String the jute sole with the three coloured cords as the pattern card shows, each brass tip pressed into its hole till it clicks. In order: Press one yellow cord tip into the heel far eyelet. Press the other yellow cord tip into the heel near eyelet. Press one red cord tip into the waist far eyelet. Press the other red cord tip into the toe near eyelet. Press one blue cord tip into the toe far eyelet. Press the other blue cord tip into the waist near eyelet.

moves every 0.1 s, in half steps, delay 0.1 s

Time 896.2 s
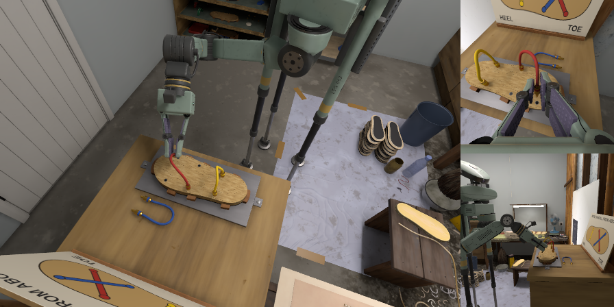C556 R472630338496563422400500506011e487637463

hold
hold
hold
R499508504
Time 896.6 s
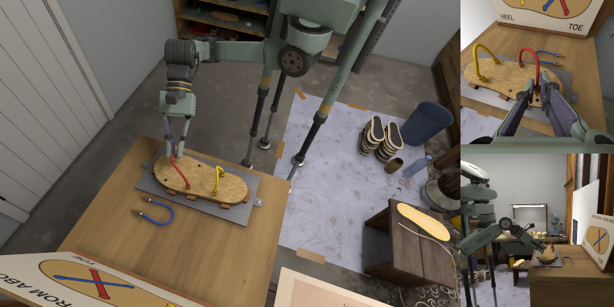C556 R473631339496563422400500505011e487638463

R498514509
R499516507
R500512503
R502512501
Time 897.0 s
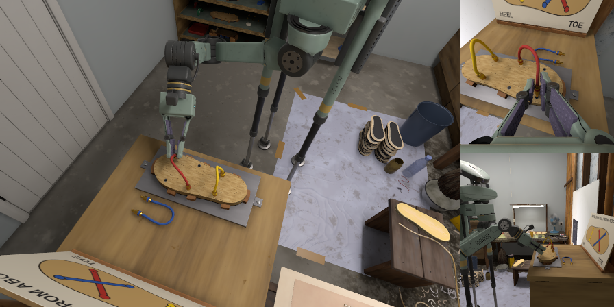C556 R472633340496563422400500505011e489640465

R502510501
hold
R502510501
R500508503507500498500
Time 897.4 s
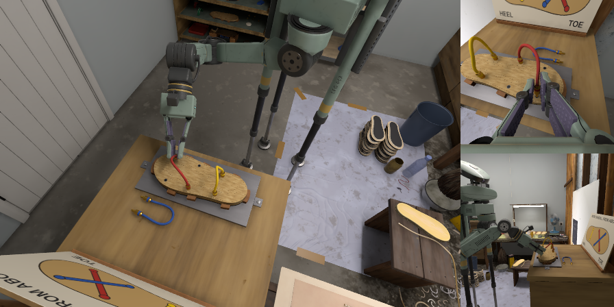C556 R472634340495562422400499506011e490641465

R501506506511500499500
R501504508520500498500
R501504511525500497500
R501506508531500497500
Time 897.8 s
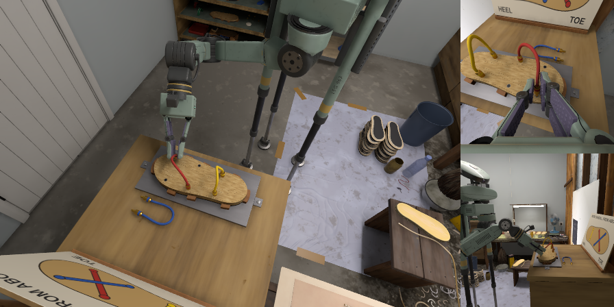C556 R472634341496568427400500505011e486634464

R501506506532500498500
R500506503532500498500
R500506503530500498500
R500508500520500498500
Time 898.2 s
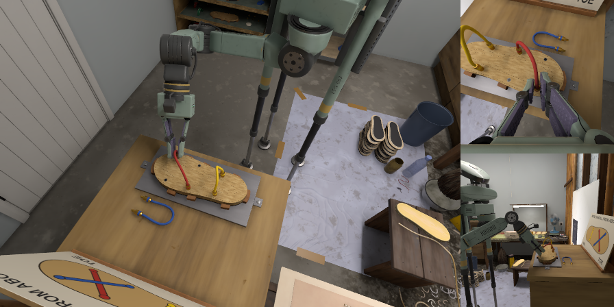C556 R472634341497582443400500505011e480620457

R500512500
R502516501
R502520501
R500522500503500500500
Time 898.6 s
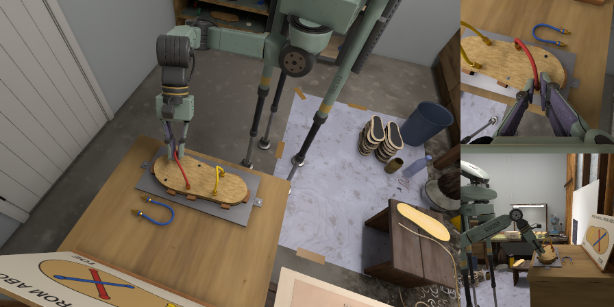C556 R472635341497585447400500505011e480620456

R500520500
R500516500
R500518500
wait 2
R500510500
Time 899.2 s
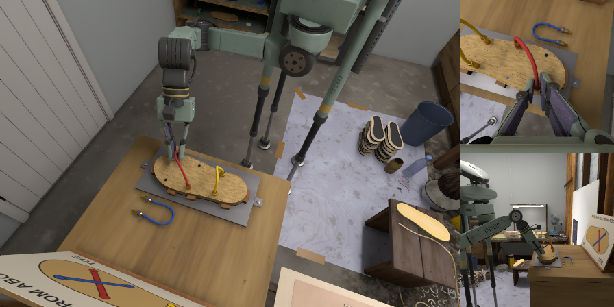C556 R473636341497585447400499505011e480620456

R500502500504500498513
R500500500
hold
R500498500
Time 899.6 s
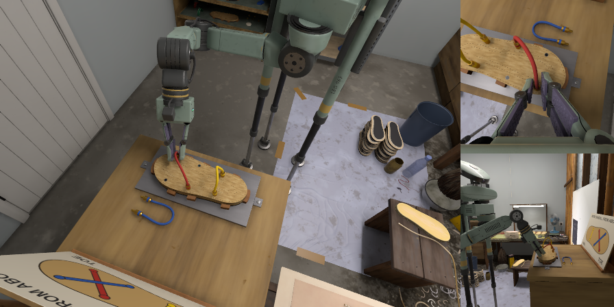C556 R472636341497586449400500505022e479619456

hold
hold
R500496500
R499482507
R498464512499500502500
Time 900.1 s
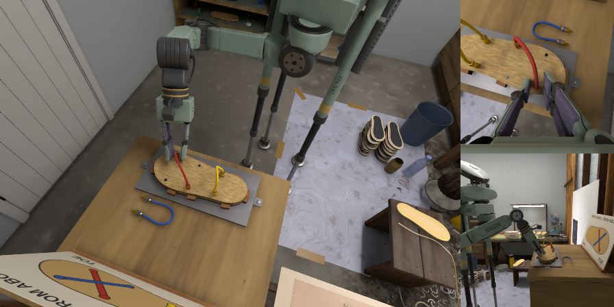C556 R473634342497586449400500505024e479618456

R495446506499502507500
R493434497501500514500
R485426477506488528500
R476426460510476539500
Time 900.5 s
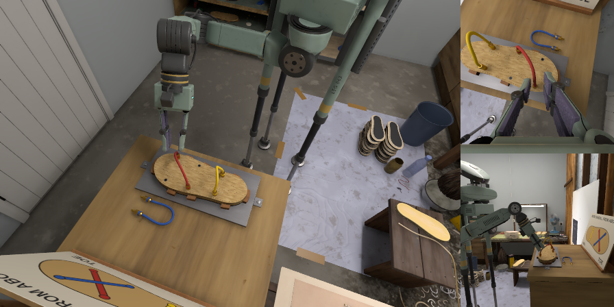C556 R470621341489586450401488502024e478607453

R469446444516466544500
R463466434523458545500
R461482427530454540500
R461494427533452535500
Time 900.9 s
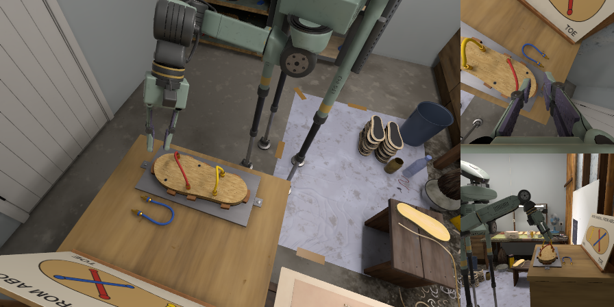C556 R464612329477587457411463474024e475592436

R461504430538450526500
R463512434540450517500
R468528438541448507500
R471544443541450500500
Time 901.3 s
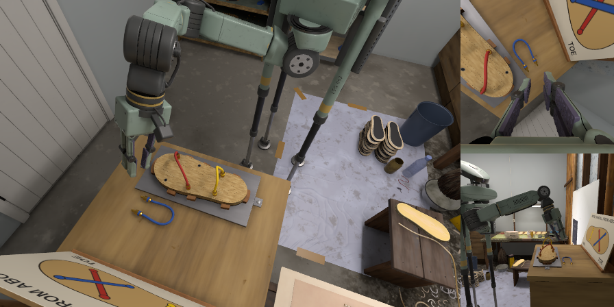C556 R455614313477594476438467429024e476585413

R475558454541456494500
R482566468536462491500
R488568480529472487500
R492562488520484488500
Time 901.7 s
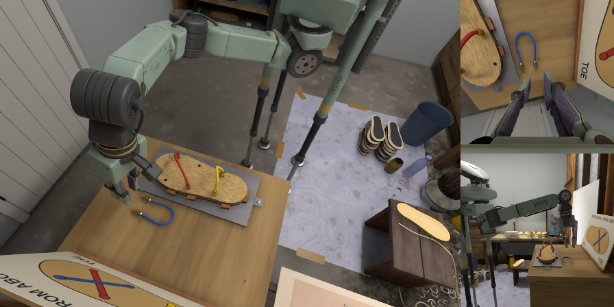C556 R452625305487599495458490410024e479588392

R496550492513494493500
R498538496
R498520499
R497506500500500500500
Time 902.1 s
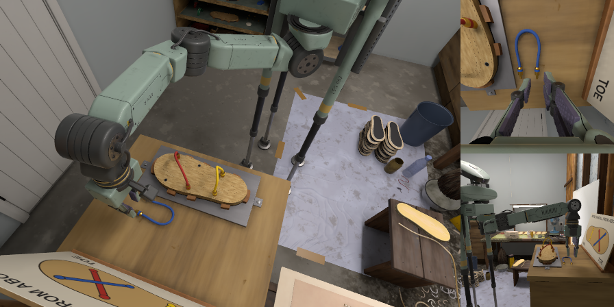C556 R451635304492600503462500407024e480592387

hold
hold
R511512496
R522522492
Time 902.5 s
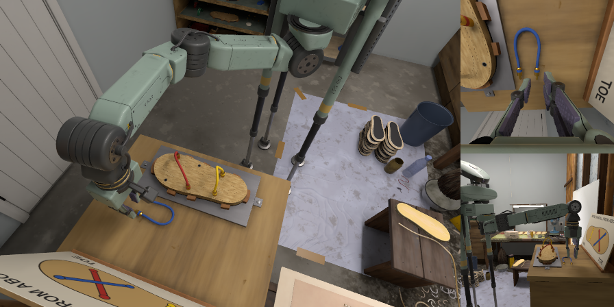C556 R451636303492600503462500407024e480592387

R523530490500502500500
R519532492
R511530496
R503526500
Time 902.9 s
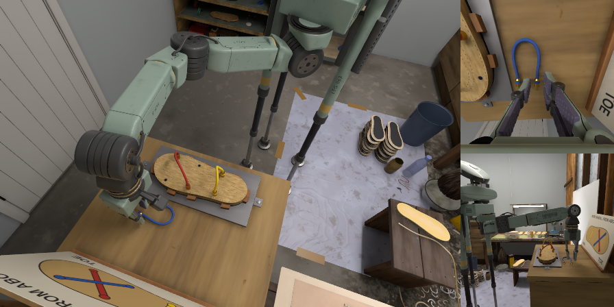C556 R455643302492600503462500408024e480595387

R500520500
R500514500
R500506500
hold
